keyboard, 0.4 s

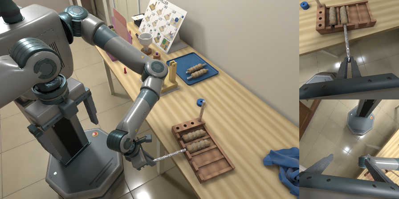R -221 475 317, 0 100 0, 56 0 83, 128. L -15 831 416, 41 90 15, 35 0 -94, 13. Base. Camera 872, -2 72 69, 100 3 0

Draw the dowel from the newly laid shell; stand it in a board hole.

L> d11 r15 w4 k1 j3 x4
